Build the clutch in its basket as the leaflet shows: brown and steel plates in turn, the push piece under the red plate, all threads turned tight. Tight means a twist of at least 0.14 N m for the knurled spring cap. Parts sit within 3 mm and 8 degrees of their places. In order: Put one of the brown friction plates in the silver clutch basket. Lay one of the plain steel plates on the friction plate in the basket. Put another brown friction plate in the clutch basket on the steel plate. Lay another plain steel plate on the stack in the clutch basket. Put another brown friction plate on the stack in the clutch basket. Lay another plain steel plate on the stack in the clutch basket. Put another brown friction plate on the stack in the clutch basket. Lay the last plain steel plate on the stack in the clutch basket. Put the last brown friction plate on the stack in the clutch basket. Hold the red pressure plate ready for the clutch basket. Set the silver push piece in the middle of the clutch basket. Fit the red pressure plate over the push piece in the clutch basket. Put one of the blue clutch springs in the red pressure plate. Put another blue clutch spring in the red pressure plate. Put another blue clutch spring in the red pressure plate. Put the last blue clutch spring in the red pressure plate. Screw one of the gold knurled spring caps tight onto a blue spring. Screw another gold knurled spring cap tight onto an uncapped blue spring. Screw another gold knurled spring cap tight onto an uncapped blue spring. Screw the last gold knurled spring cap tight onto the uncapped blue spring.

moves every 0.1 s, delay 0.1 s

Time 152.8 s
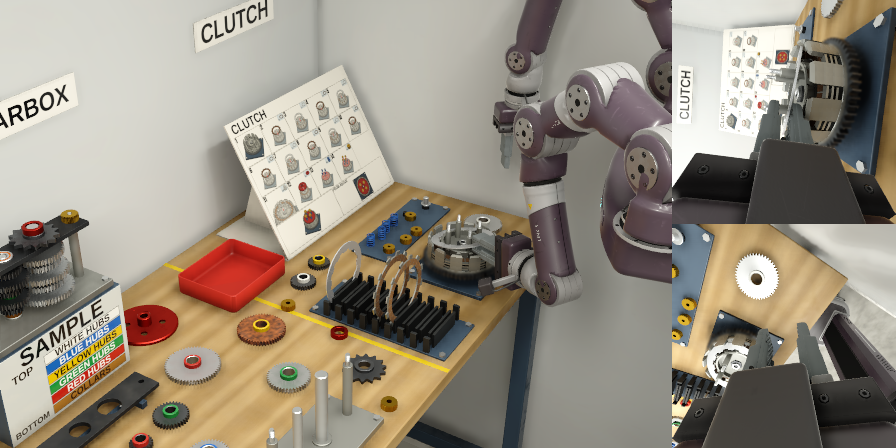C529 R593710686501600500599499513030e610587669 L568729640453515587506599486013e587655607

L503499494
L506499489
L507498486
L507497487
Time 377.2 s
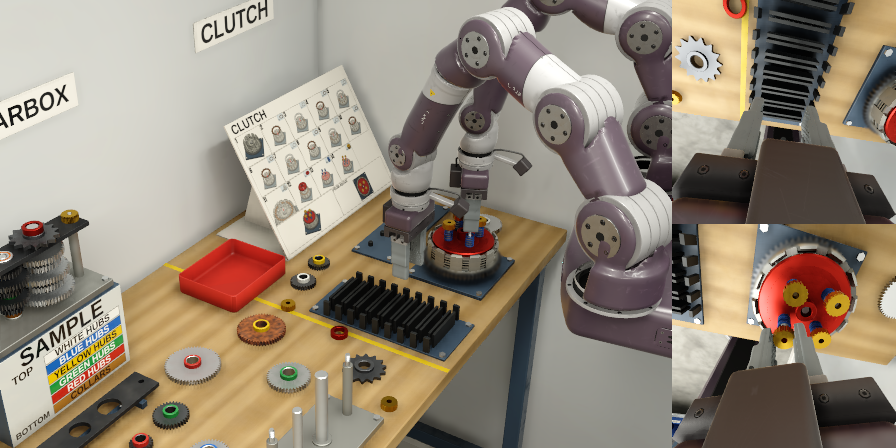C529 R566722643501600501514499599024e590601631 L531720602501600499554500584045e557606572

R501505499
R501505499
R501505499
R501504499
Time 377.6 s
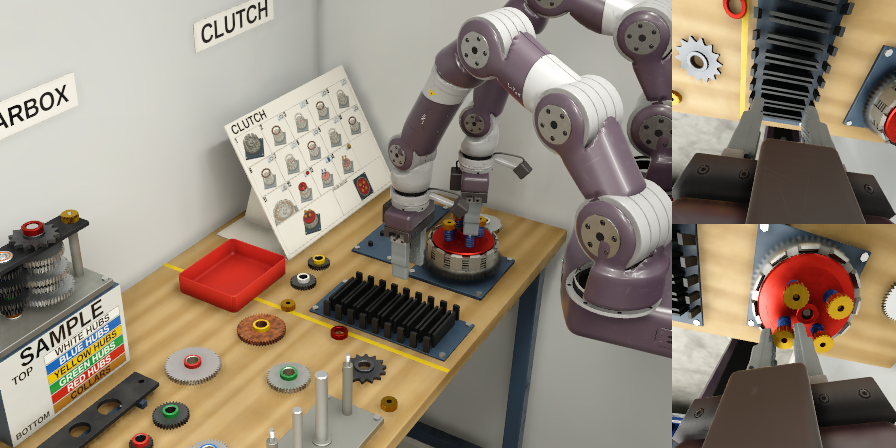C529 R566724643500600499514500599024e590602632 L531720602501600499554500584045e557606572

R501499499
hold
hold
hold
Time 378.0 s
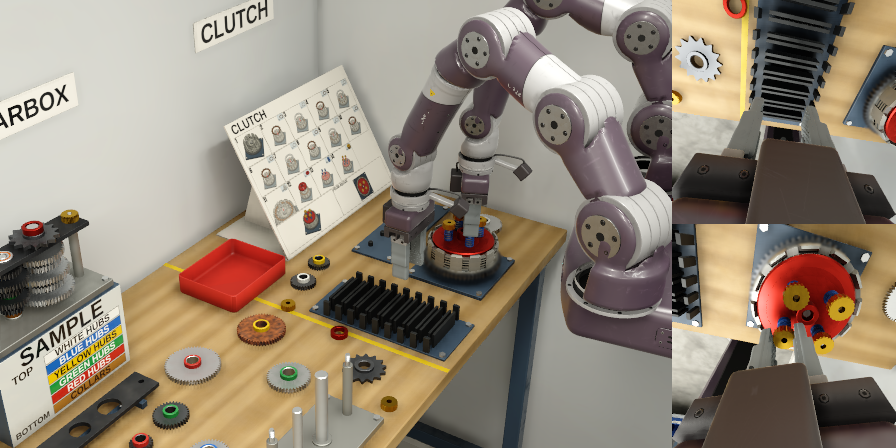C529 R566724643500600500514500599024e589602632 L531720602501600499554500584045e557606572

hold
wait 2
R501499499500514500500
R501500499500535500500
R501500499500550500500
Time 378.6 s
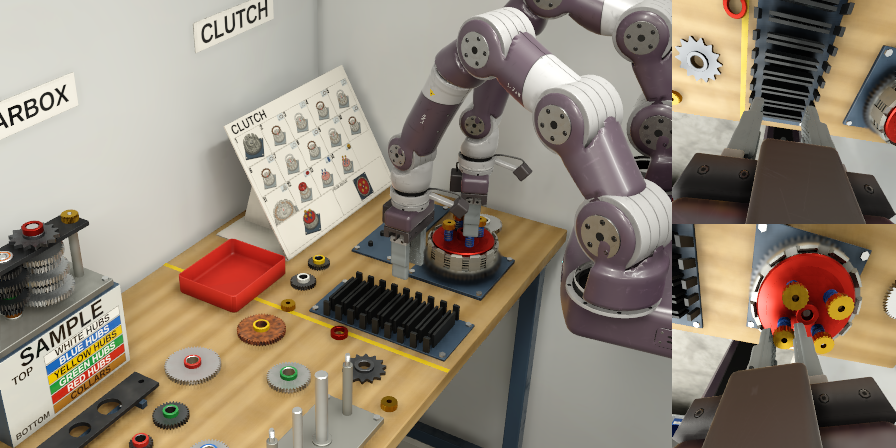C529 R566724643500600500521500598024e589602632 L531720602501600499554500584045e557606572

R501501499500554500500
R501501499499546500500
R501501499499531500500
R501500499500521500500
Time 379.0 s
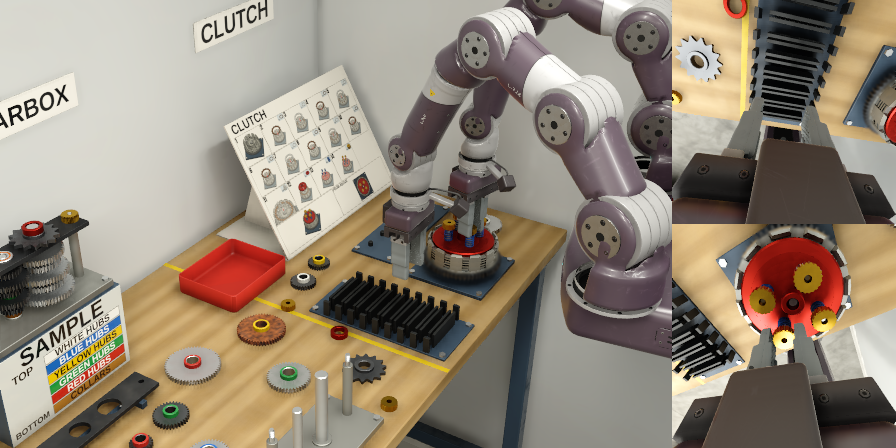C529 R566724643500600500579500561024e589602632 L531720602501600499554500584045e557606572

R501500500500519500500
R501500500500519500500
R501500500500518500500
R501500500500527500500
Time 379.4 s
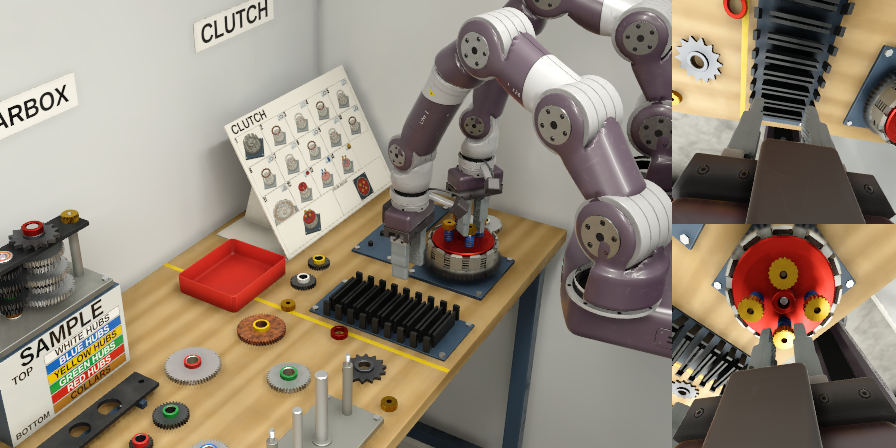C529 R566724643500600500594500535024e589602632 L531720602501600499554500584045e557606572

R501500500500542500500
R501500500500551500500
R501500500500555500500
R502500500499556500500
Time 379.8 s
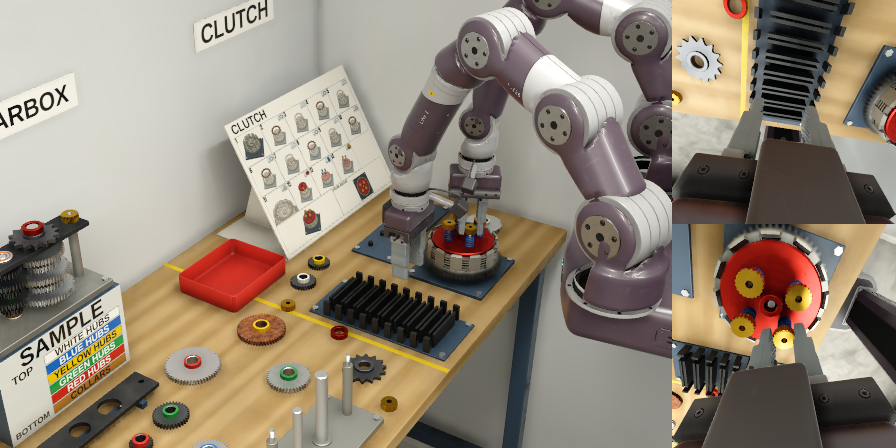C529 R566724643500600500598500482024e589602632 L531720602501600499554500584045e557606572

R502500500499555500500
R502500499500555500500
R502500499500555499500
R502500499499555499500
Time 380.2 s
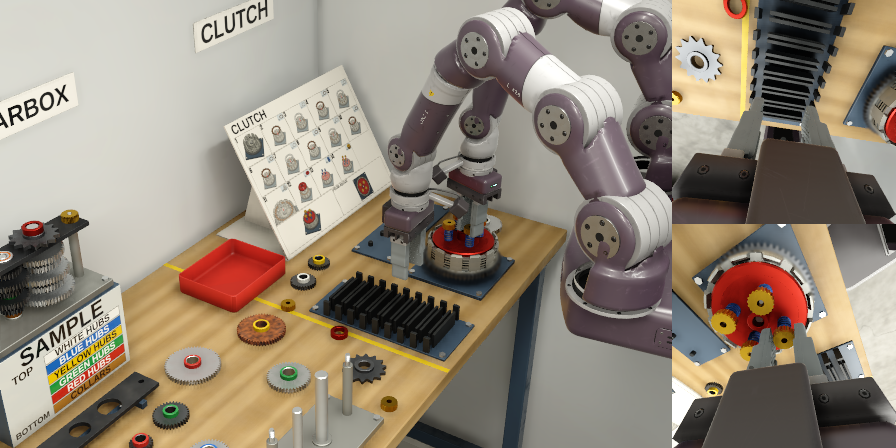C529 R566724643500600500555500417024e589602632 L531720602501600499554500584045e557606572

R502500499500555499500
R502500499500541499500
R502500499499520500500
hold
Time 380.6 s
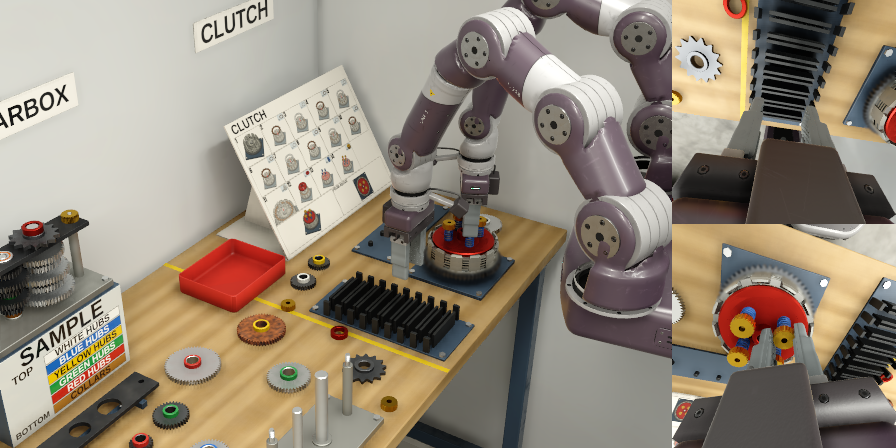C529 R565724644500600500486500401024e589602632 L531720602501600499554500584045e557606572

hold
R502500499500500500510
R502500499500500500508
R501500499
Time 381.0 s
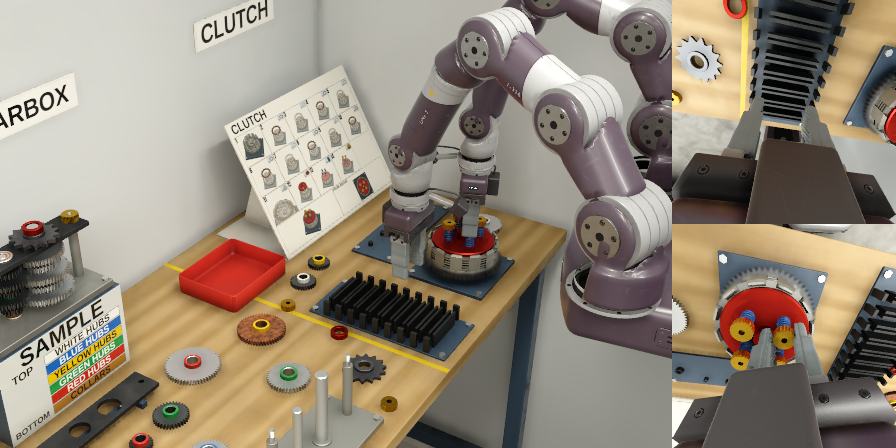C529 R566725643500600500481500402034e589602632 L531720602501600499554500584045e557606572

hold
hold
R500499499500485500500
R500499499500463500500
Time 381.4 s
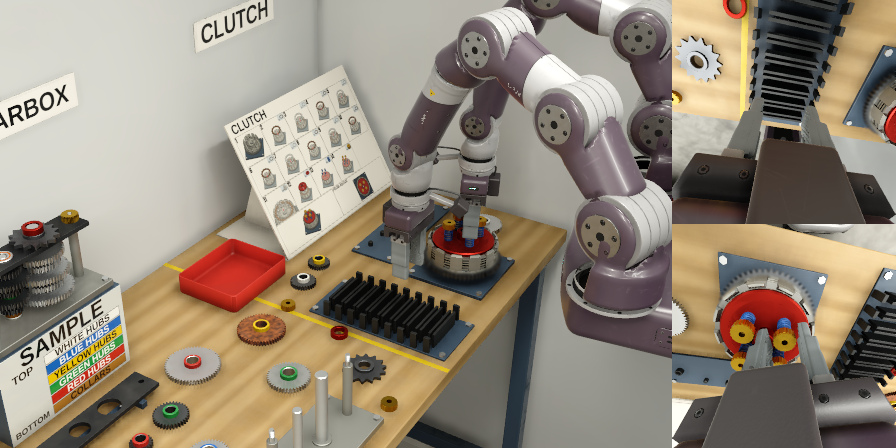C529 R566725643500600500483500401032e589602632 L531720602501600499554500584045e557606572

R500499499500449500500
R501499499501444500500
R501499499501443500500
R500499499500443500500
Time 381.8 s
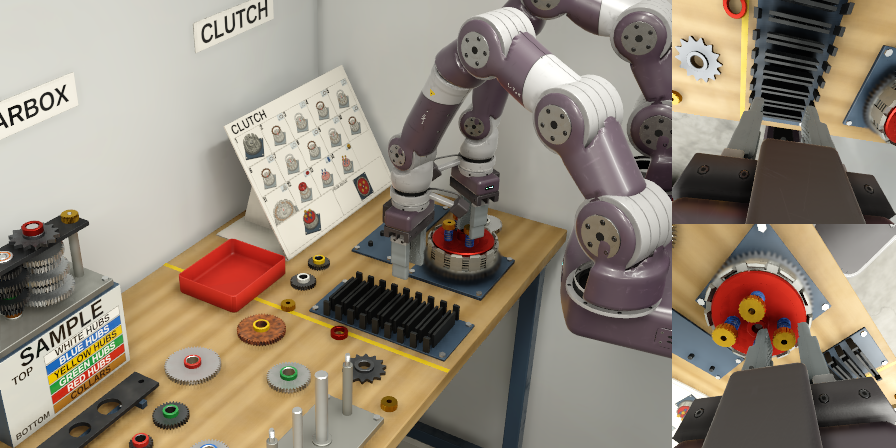C529 R566725643500600500553500415032e589603632 L531720602501600499554500584045e557606572

R500499499500443500500
R500499500500442501500
R501499500500443501500
R501499499500443500500
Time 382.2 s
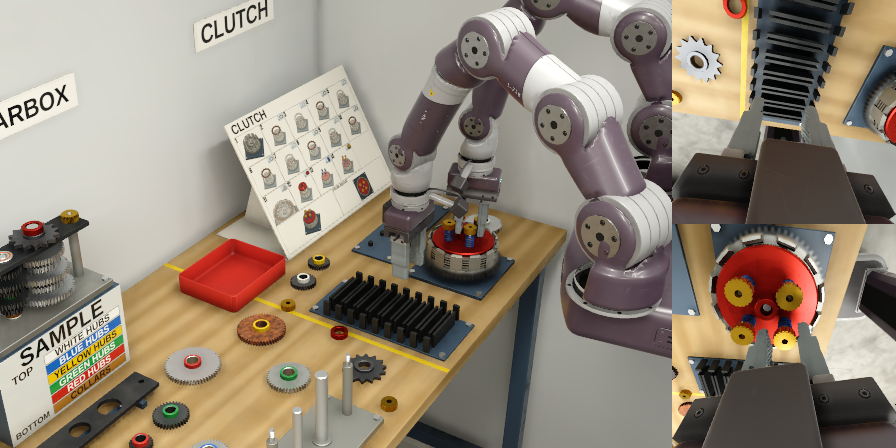C529 R566725644500600500598500482032e589603632 L531720602501600499554500584045e557606572

R501499499501443500500
R501499499501443500500
R501499499500443500500
R501499499500443500500
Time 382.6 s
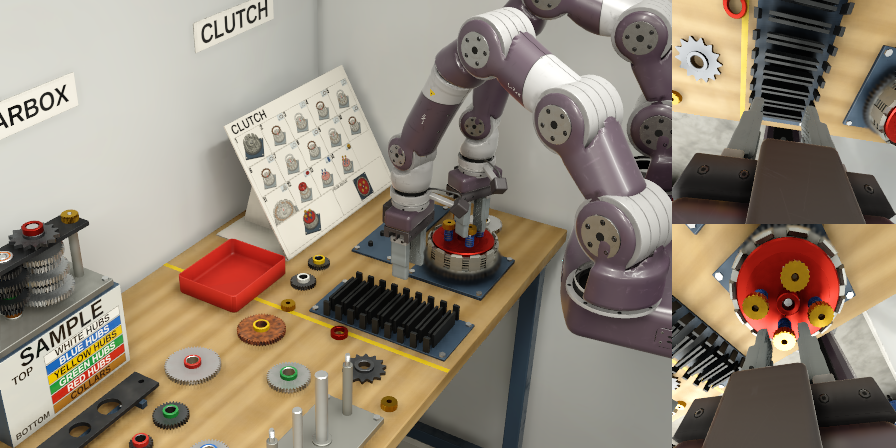C529 R566725643500600500580500560032e589603632 L531720602501600499554500584045e557606572

R500499499500443500500
R500499499500443500500
R501500499501443500500
R501500499501443501500
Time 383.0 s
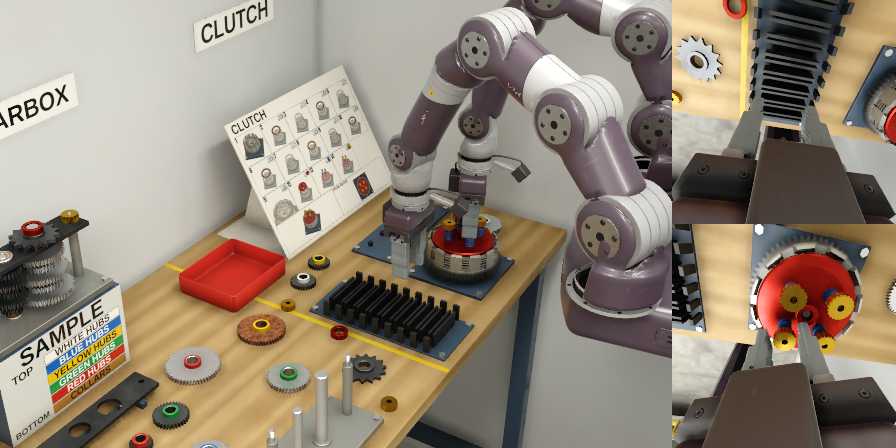C529 R566725644500600499510501599032e589603632 L531720602501600499554500584045e557606572

R501499499500443501500
R501499499500443500500
R501499499501442500500
R501499499501442500500
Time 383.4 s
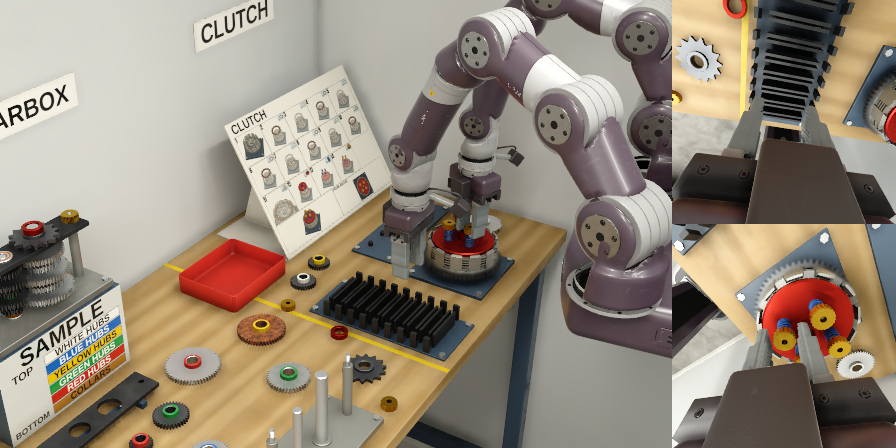C529 R566725643500600499433501575032e589603632 L531720602501600499554500584045e557606572

R500499499501443500500
R500499499500443500500
R501499499500444500500
R501499500500443501500
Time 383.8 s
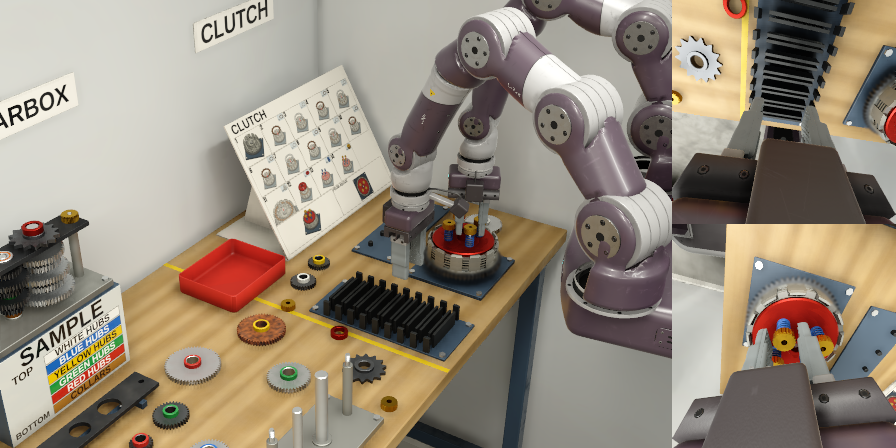C529 R566725643501600499400501501032e589603632 L531720602501600499554500584045e557606572

R501499499500443501500
R501499499501443500500
R501499499501458500500
R500499499500480500500
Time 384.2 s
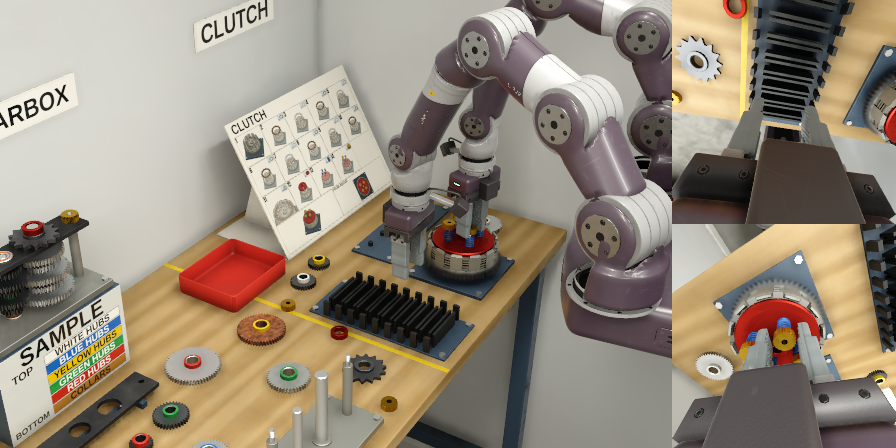C529 R566725643501600500430500429032e589603632 L531720602501600499554500584045e557606572

hold
R501500499500500500468
hold
hold
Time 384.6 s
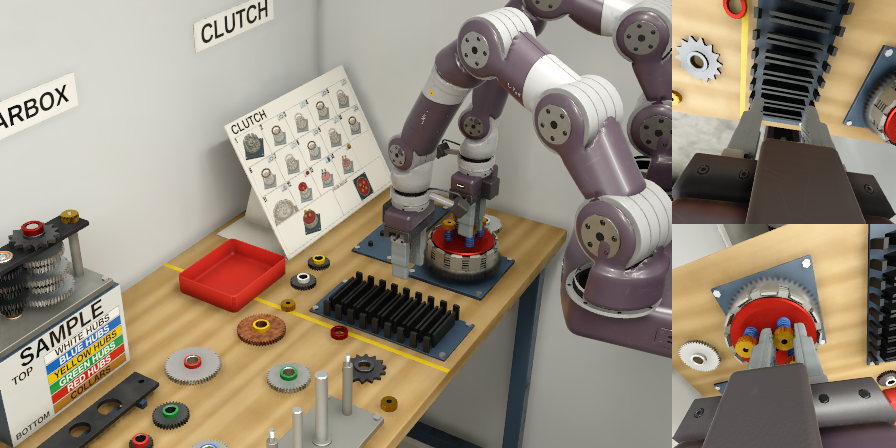C529 R566725644500600500437500422024e589603632 L531720602501600499554500584045e557606572

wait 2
R501499499500514500500
R501499499500536500500
R501499499500552500500
R501499499500556500500
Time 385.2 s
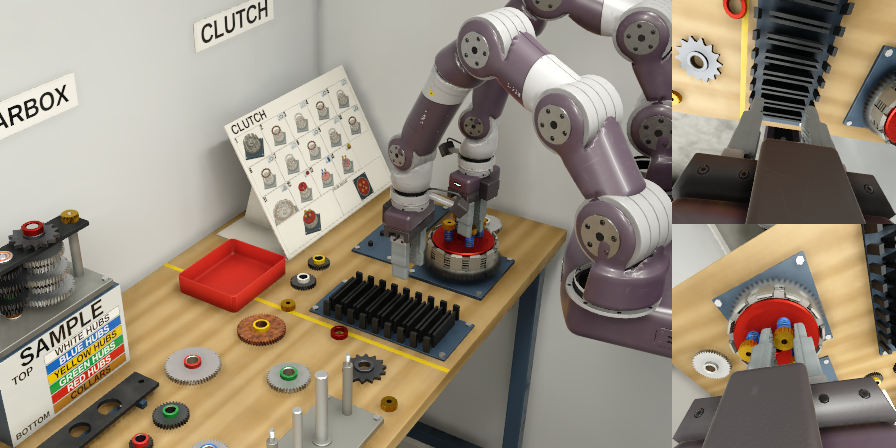C529 R566725644500600500420500440024e589603632 L531720602501600499554500584045e557606572

R501499499500557500500
R501499499500558500500
R501500499500557500500
R501500499499557500500
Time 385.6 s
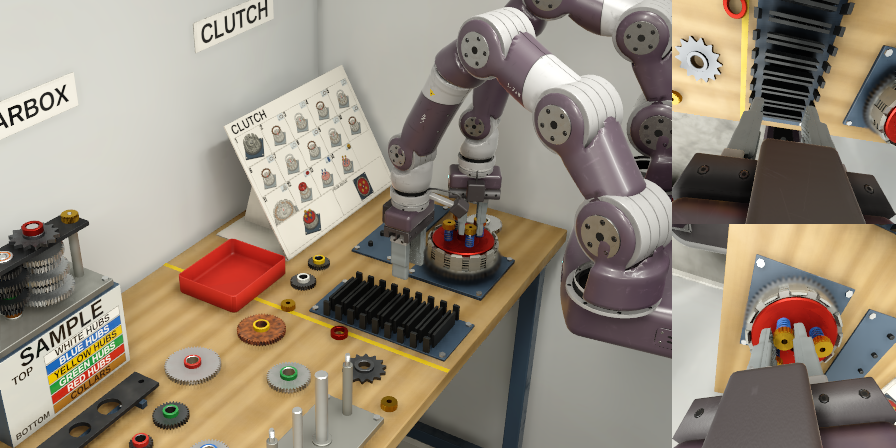C529 R566725644500600500402500517024e589603632 L531720602501600499554500584045e557606572

R500500499499557500500
R500500499499557500500
R500500499500557500500
R500500499500558500500
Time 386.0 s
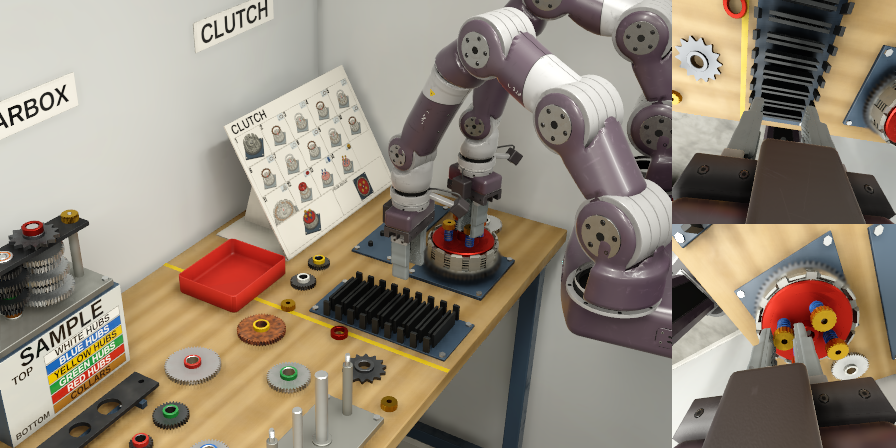C529 R566725644500600500445500584024e589603632 L531720602501600499554500584045e557606572

R500500499499557500500
R500500499499557500500
R500500499499557500500
R500500499499557500500
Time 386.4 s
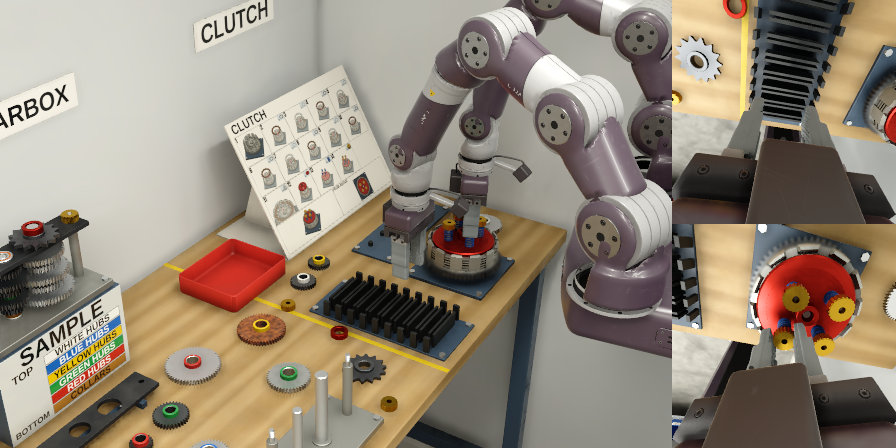C529 R566725644500600500525500597024e589603632 L531720602501600499554500584045e557606572

R500500499499557500500
R500500499499557500500
R500500499500557500500
R501500499500557500500
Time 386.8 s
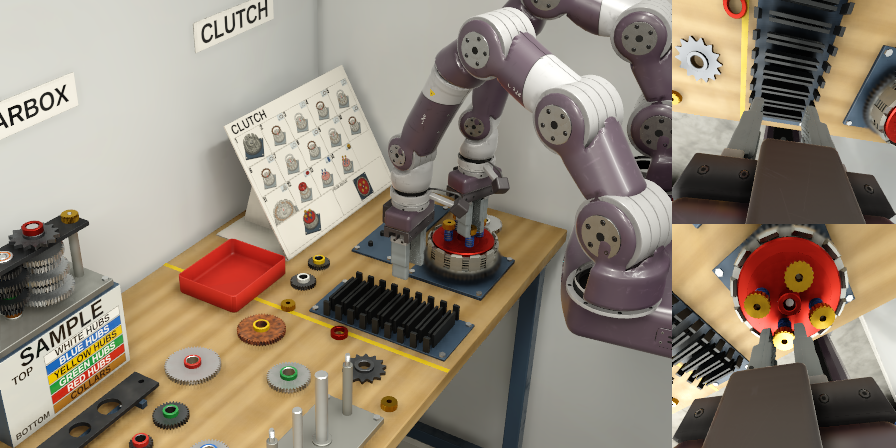C529 R566725643501600500588500547024e588603632 L531720602501600499554500584045e557606572

R501500499500557501500
R501500499500557500500
R501500499499557500500
R501500499499558500500
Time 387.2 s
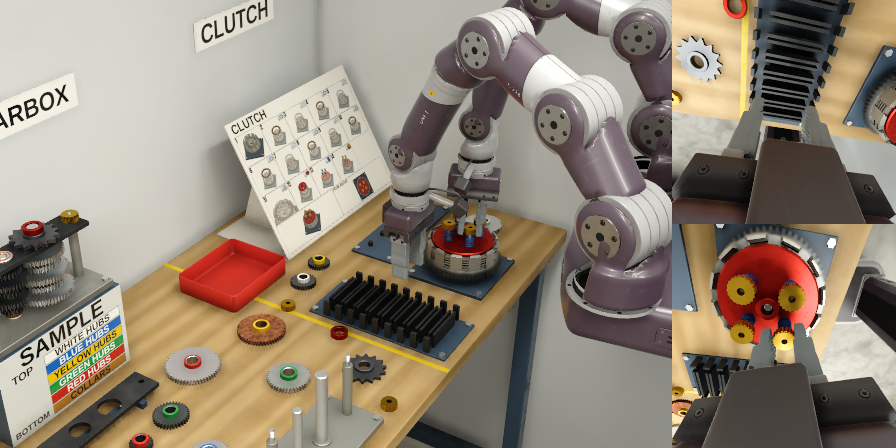C529 R566725643501600500594499467024e588603632 L531720602501600499554500584045e557606572

R501500499500557500500
R501500499500557500500
R501500499500557500500
R501500499500558500500
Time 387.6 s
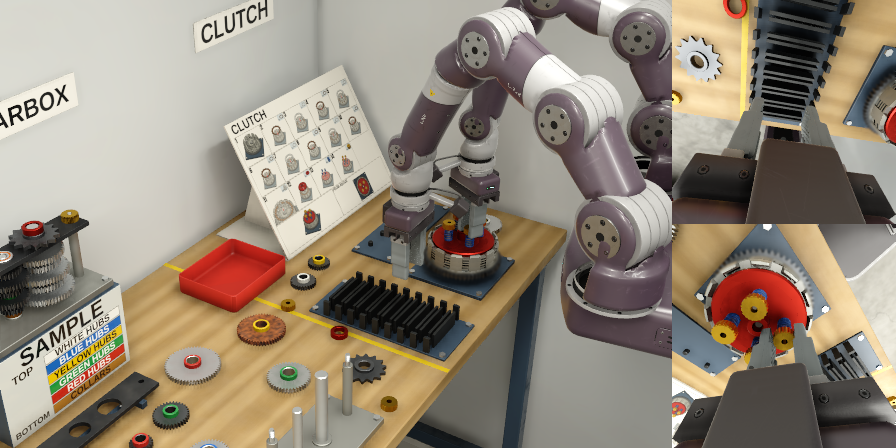C529 R566725643500600500540500408024e588603632 L531720602501600499554500584045e557606572

R501500499500542500500
R501500499500520500500
hold
hold
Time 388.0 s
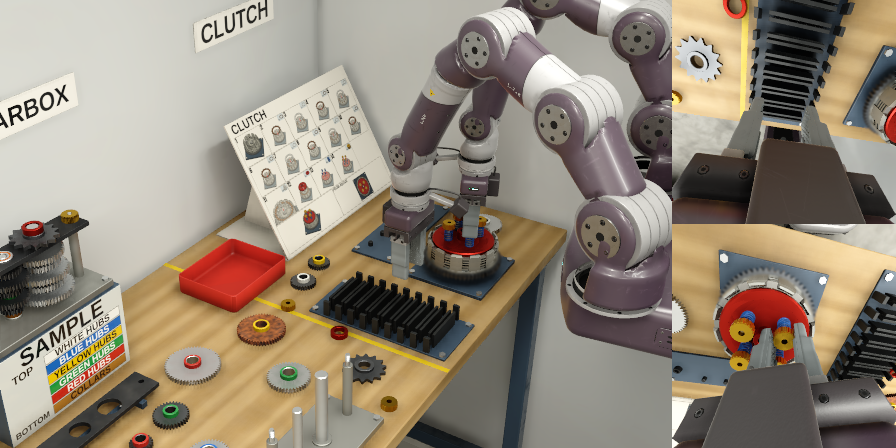C529 R566725644500600500481500402024e588603632 L531720602501600499554500584045e557606572

R501500499500500500510
R501500499500500500508
hold
hold
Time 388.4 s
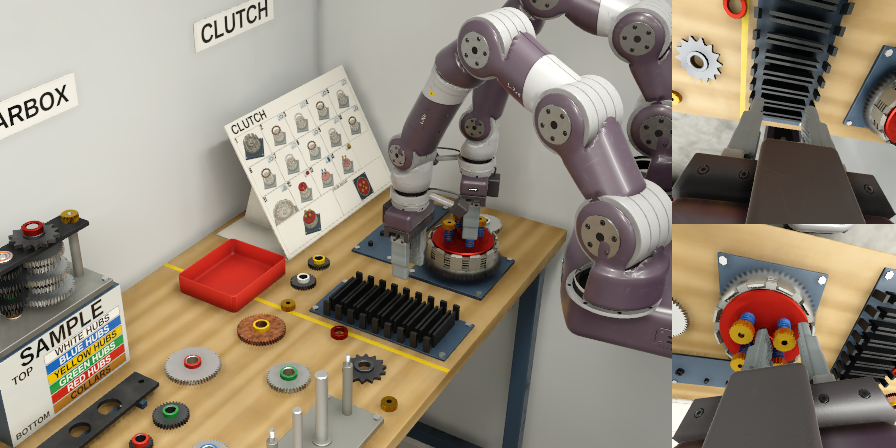C529 R566725643500600500480500402032e588603632 L531720602501600499554500584045e557606572

R500499499500494500500
R500499499500474500500
R501499499500455500500
R501499499500445500500
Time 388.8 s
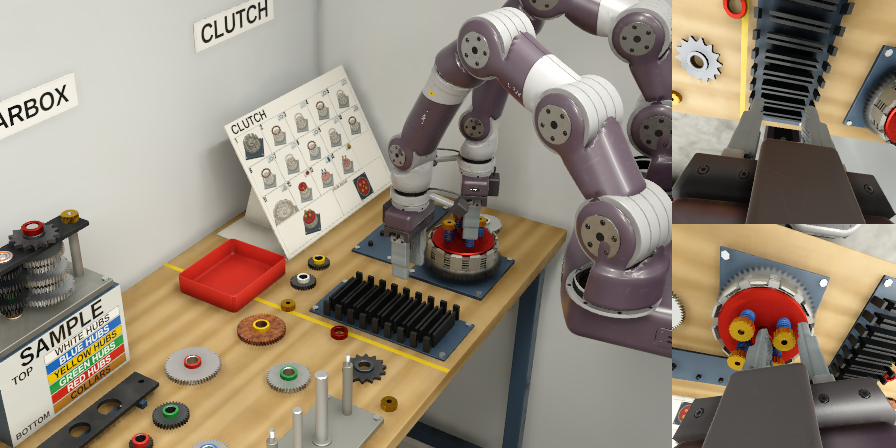C529 R566725643500600500495500400032e588603632 L531720602501600499554500584045e557606572

R501499499500443500500
R501499499500442500500
R501499499500443501500
R500499499500443501500
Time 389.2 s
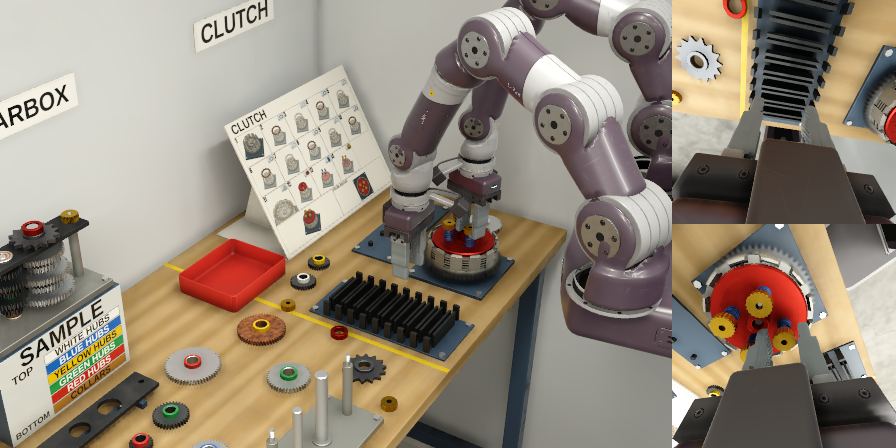C529 R566725643501600500569499428032e588603632 L531720602501600499554500584045e557606572

R500499499501443500500
R500499499501443500500
R501499499500443500500
R501499500500443500500
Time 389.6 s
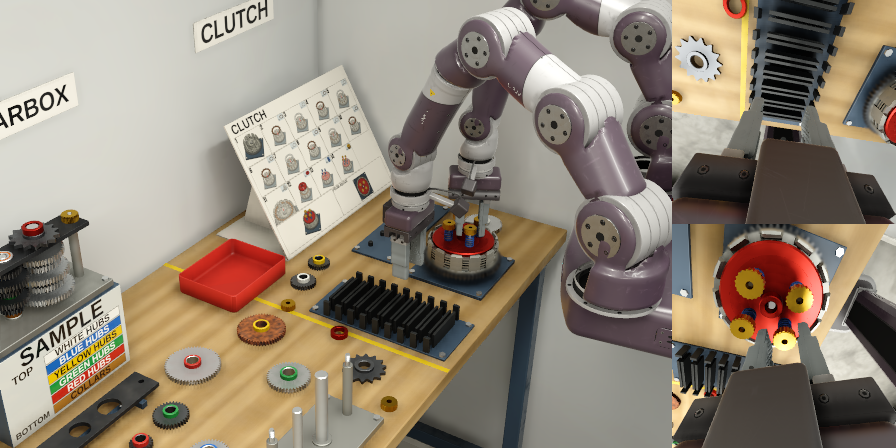C529 R566725643500600500600500503032e588603632 L531720602501600499554500584045e557606572

R501499500500443500500
R501499499500443500500
R500499499500443501500
R500499499501442501500
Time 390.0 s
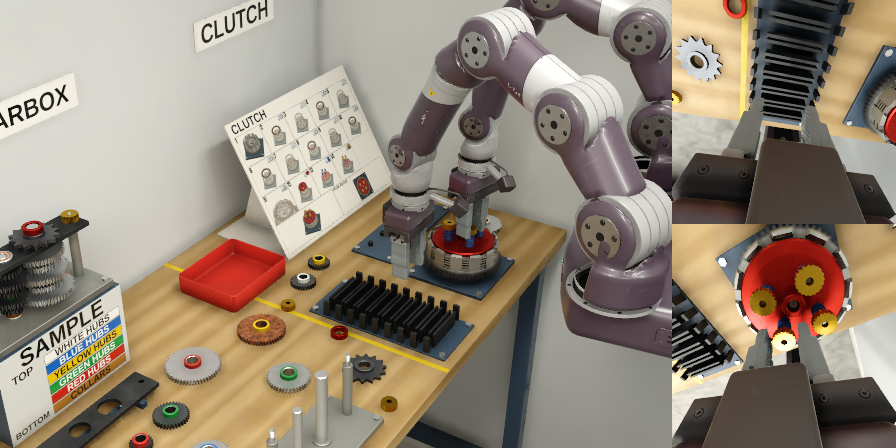C529 R566725644500600499566500575032e588603632 L531720602501600499554500584045e557606572

R501499499501443500500
R501499499501443500500
R501499499500443500500
R501499499500443500500
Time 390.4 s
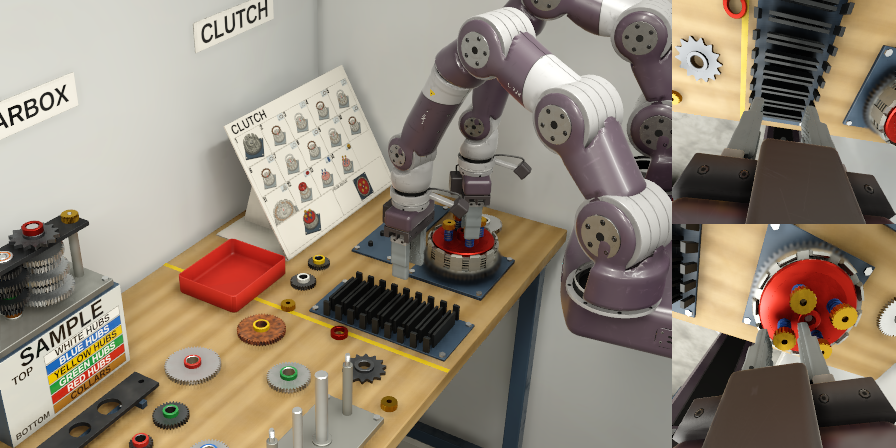C529 R566725643500600500489500599032e589603632 L531720602501600499554500584045e557606572

R501499499500443500500
R500499499501443501500
R500499499501443501500
R501498499501443500500
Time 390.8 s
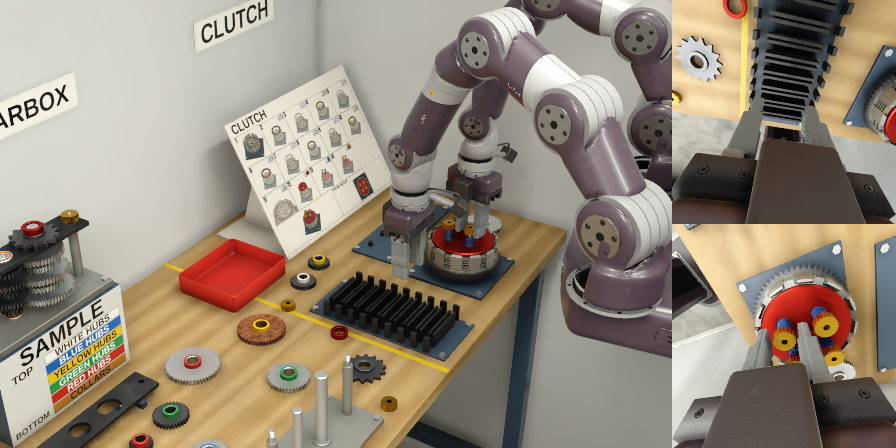C529 R566725644500600499419500559032e589603632 L531720602501600499554500584045e557606572

R501498499500443500500
R501499499500443500500
R501500499500443500500
R501499499501443501500
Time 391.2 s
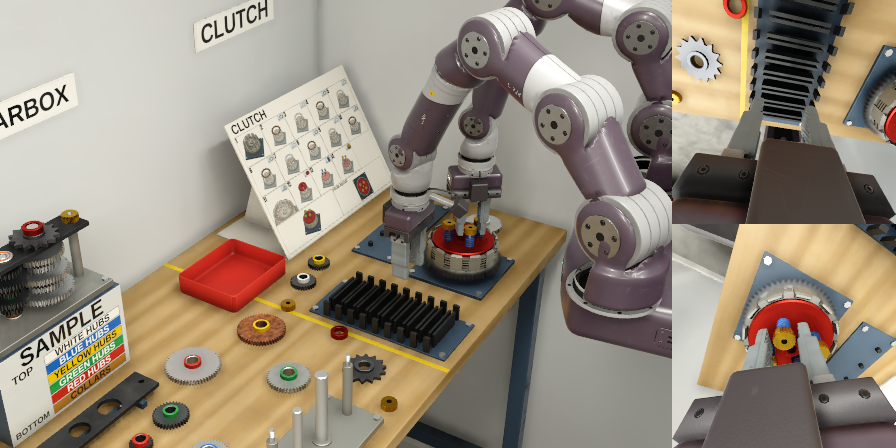C529 R566725643500600499402500481032e589603632 L531720602501600499554500584045e557606572

R500499499500448501500
R501499499500468500500
R501499499500488500500
hold
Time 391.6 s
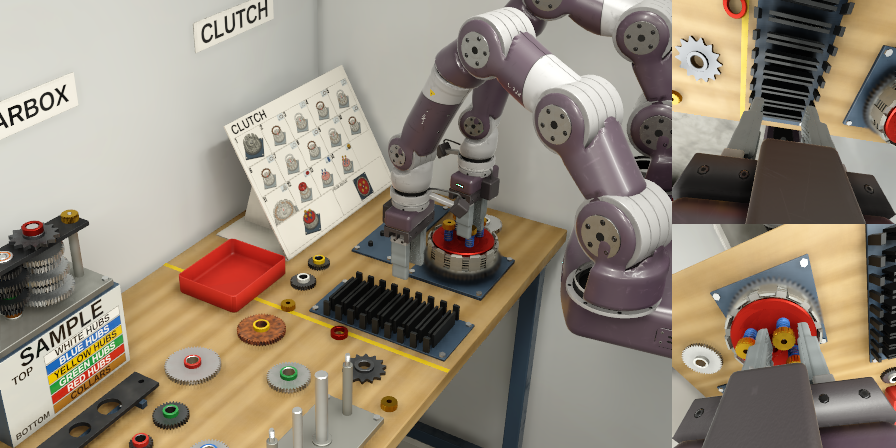C529 R566725643500600499436500423032e589603632 L531720602501600499554500584045e557606572

R501499499500500500468
hold
hold
hold
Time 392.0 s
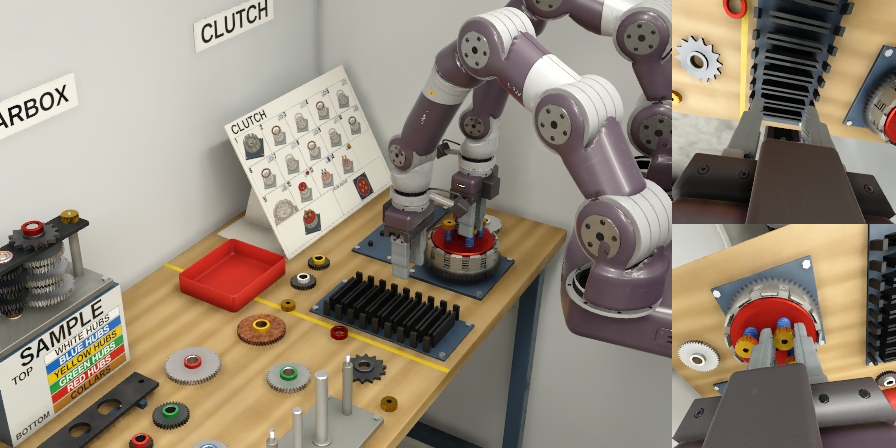C529 R566725643500600499437500422024e589603632 L531720602501600499554500584045e557606572

R500499499500506500500
R500500499500526500500
R500500499500545500500
R500500499500555500500
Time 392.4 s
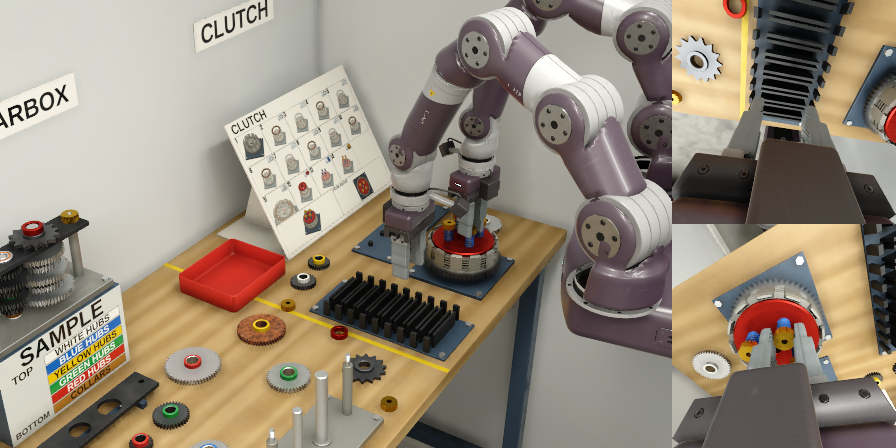C529 R566725643500600499421500439024e589603632 L531720602501600499554500584045e557606572

R500500499500557500500
R500500499500557500500
R501500499500558500500
R501500499499558500500
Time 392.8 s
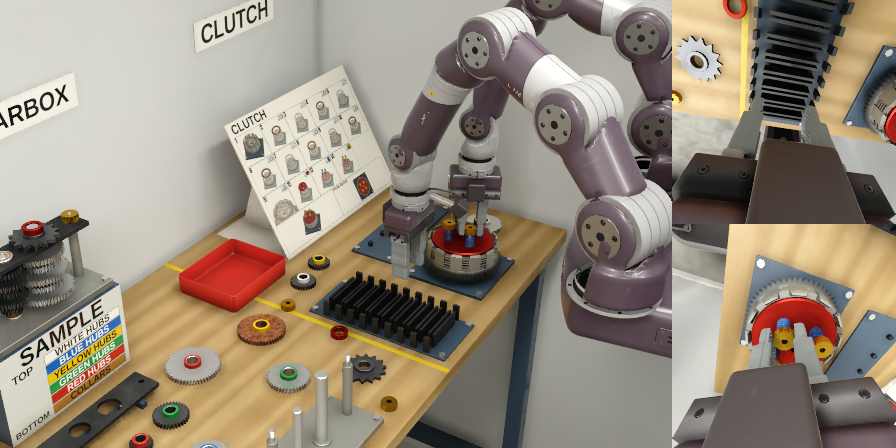C529 R566725643500600500401500517024e589603632 L531720602501600499554500584045e557606572

R501500499499557499500
R501500499499556499500
R501500499500557500500
R501500499500557500500
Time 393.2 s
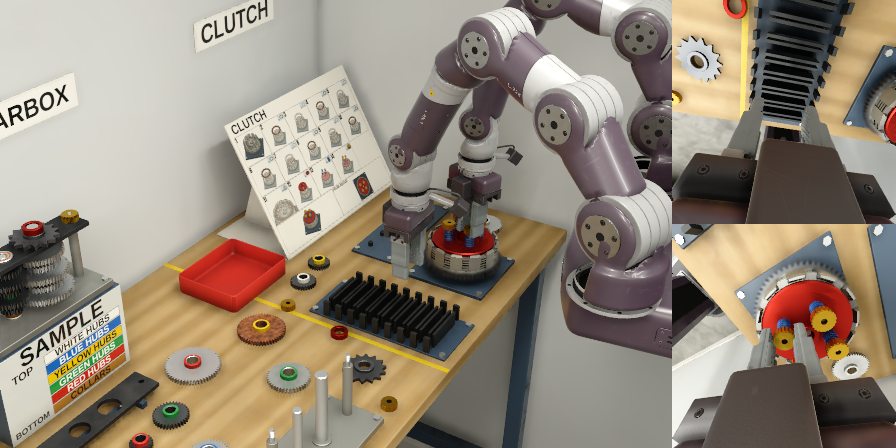C529 R566725643500600500446500584024e589603632 L531720602501600499554500584045e557606572

R501500499499557500500
R501500499499557500500
R501500499499557500500
R501500499499557500500
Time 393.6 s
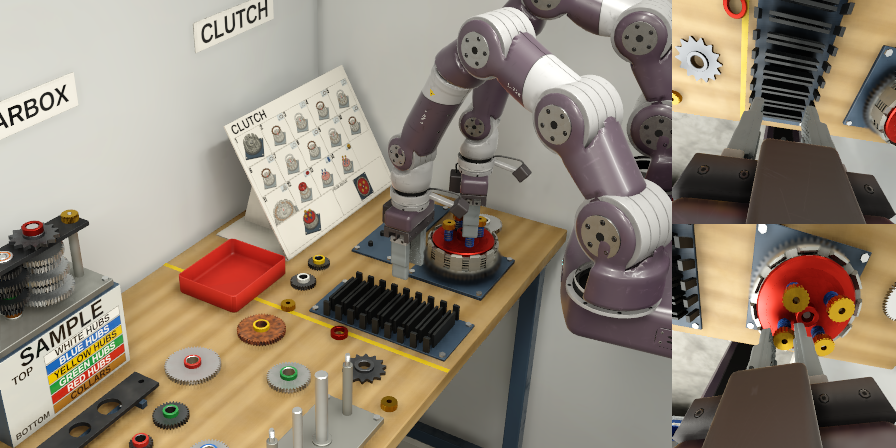C529 R566725644500600500525500597024e589603632 L531720602501600499554500584045e557606572

R501500499499557500500
R501500499499558500500
R501500499499558500500
R501500498499557500500
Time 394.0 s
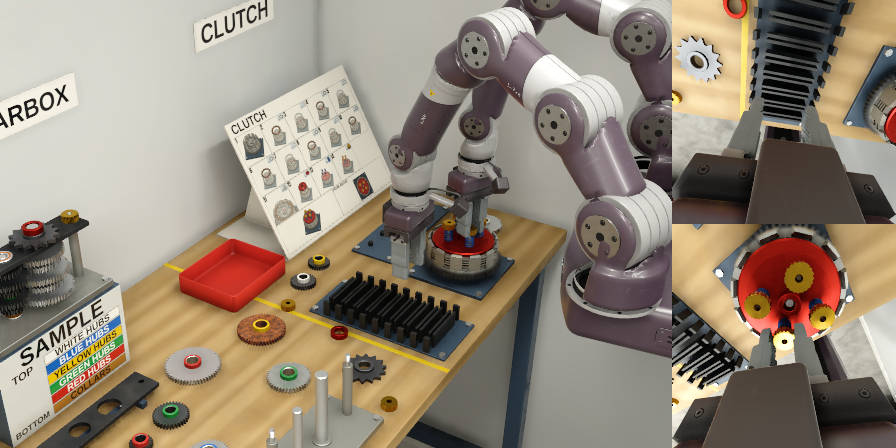C529 R566725644500600500588500547024e588603632 L531720602501600499554500584045e557606572

R501500498500557500500
R501500498500557500500
R501500498499557500500
R501500498500557500500
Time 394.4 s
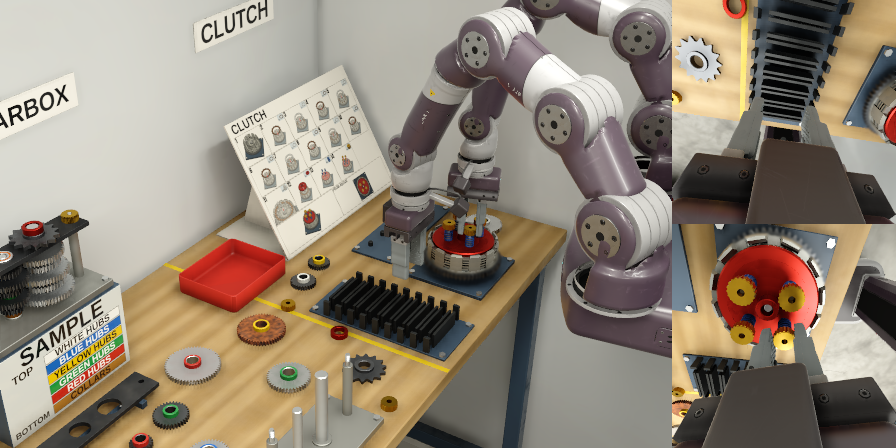C529 R566725644501600500594499466024e588603632 L531720602501600499554500584045e557606572

R500500499500556500500
R500500499500557500500
R500500499500557500500
R500500499500557500500
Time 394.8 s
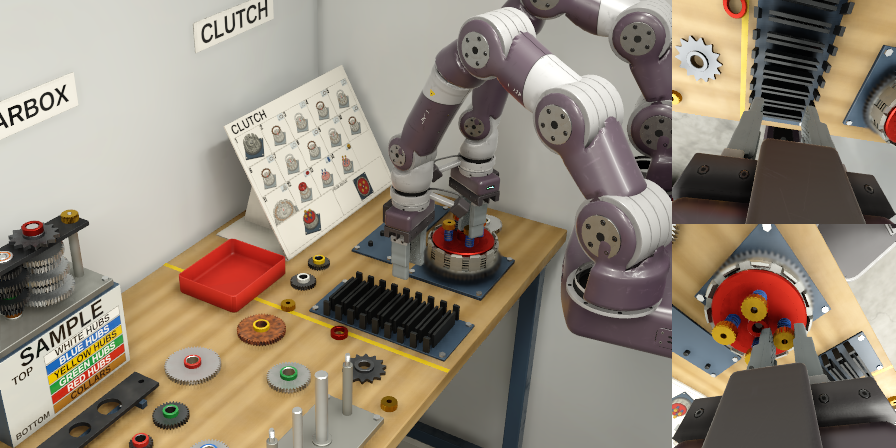C529 R566725644501600500539500408024e588603632 L531720602501600499554500584045e557606572

R500500499500552500500
R500500499500532500500
hold
hold
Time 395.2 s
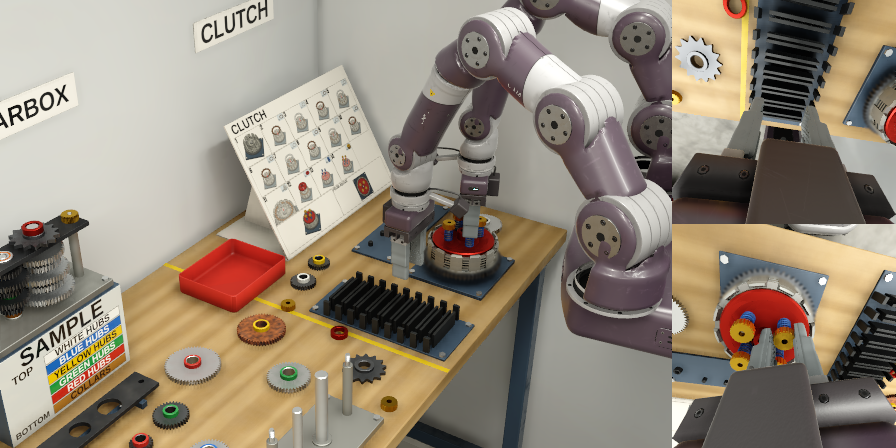C529 R566725643501600500481500402024e588603632 L531720602501600499554500584045e557606572

R500500499500500501510
R500500499500500501508
hold
R501499499500485500500
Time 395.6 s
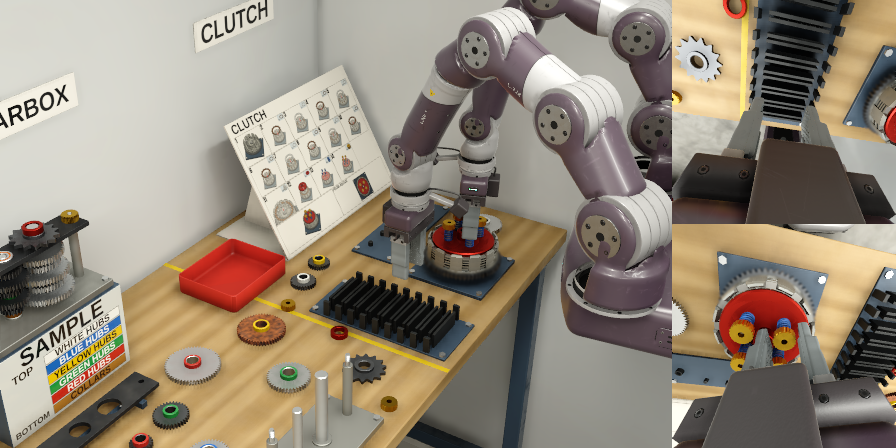C529 R566725643500600500480500402032e588603632 L531720602501600499554500584045e557606572

R501499499500463500500
R501499499500448500500
R501499499500444500500
R500499499501443500500
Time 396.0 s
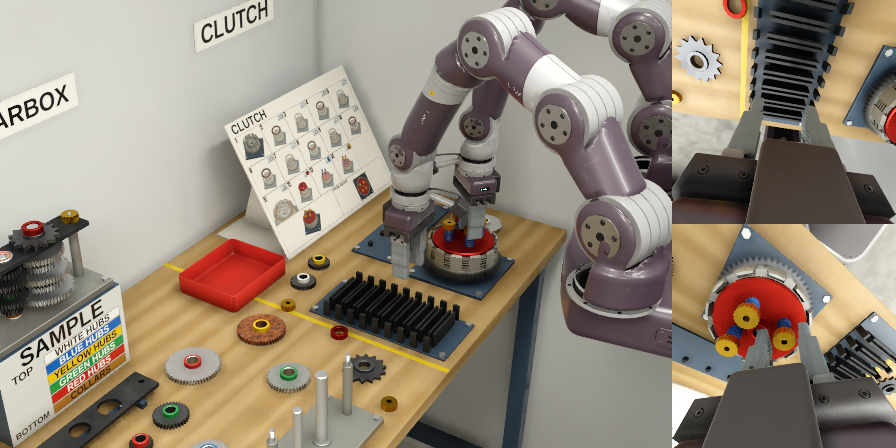C529 R566725643500600499534499406032e588603632 L531720602501600499554500584045e557606572

R500499499501443500500
R501499499500442500500
R501499499500443500500
R501499499500443500500
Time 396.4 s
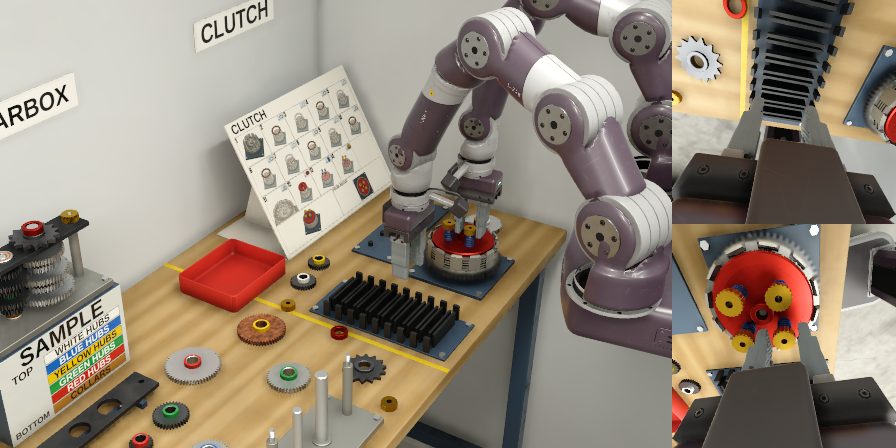C529 R566725643500600500593499462032e588603632 L531720602501600499554500584045e557606572

R501499499500443500500
R500499499500443500500
R500499499500443501500
R501499499500443501500
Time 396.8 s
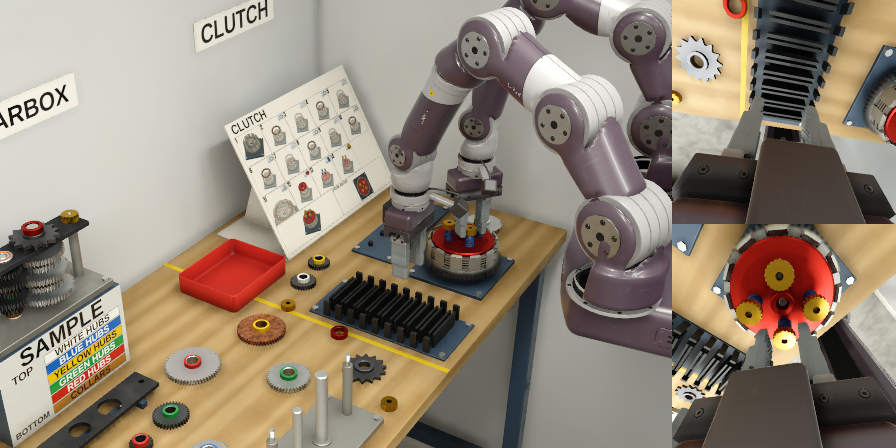C529 R566725643500600500591500542032e588603632 L531720602501600499554500584045e557606572

R501499500500443500500
R501499500501443500500
R500500499501443500500
R500499499501443500500
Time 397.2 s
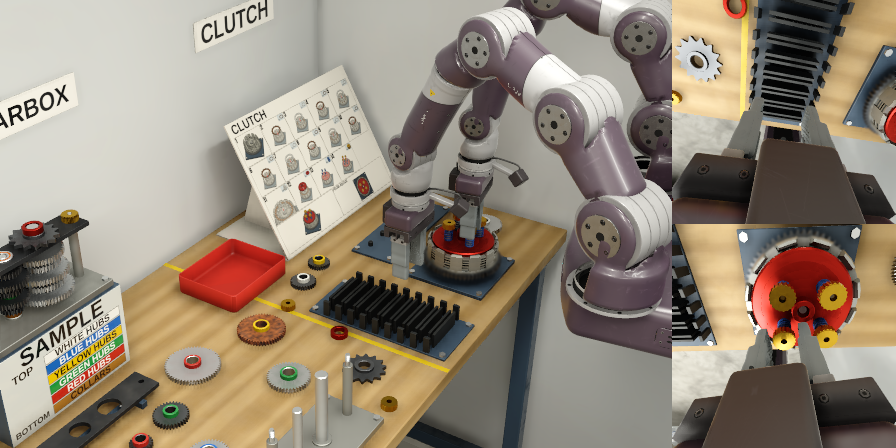C529 R566725644500600500530500595032e589603632 L531720602501600499554500584045e557606572

R501499499500442500500
R501499499500442500500
R501500499500444500500
R501499499501443501500
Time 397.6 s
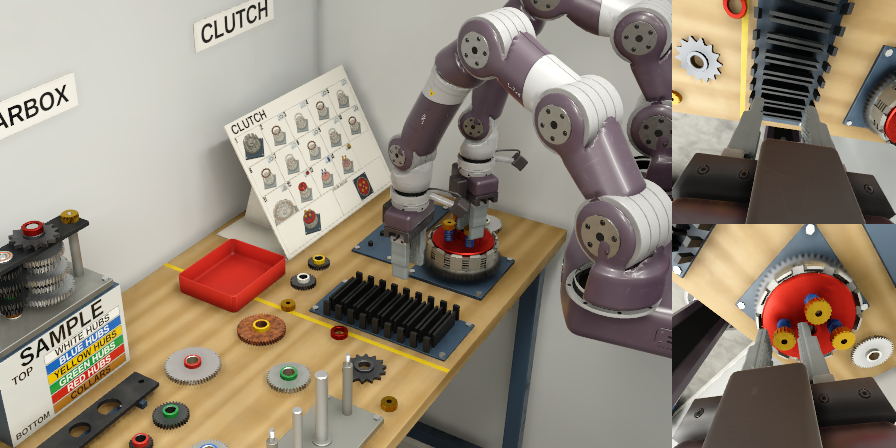C529 R566725643500600499450501587032e589603632 L531720602501600499554500584045e557606572

R501499499501443501500
R501499499500443500500
R501499499500443500500
R500499499501443500500
